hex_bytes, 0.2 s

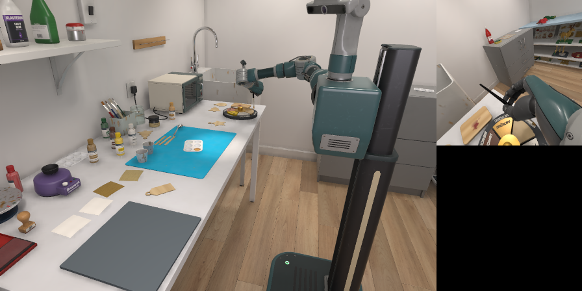R 211 410 1685, -10 64 76, 99 1 12, 4, tips 15 38 124, 23 57 125, 6 56 125, -10 43 56, -22 42 51. Base. Camera 554, 0 41 91, 100 -1 0

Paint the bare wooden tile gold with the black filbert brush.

8678908917A47E582CFFF800800800800800800800800800800800800800800800800800800
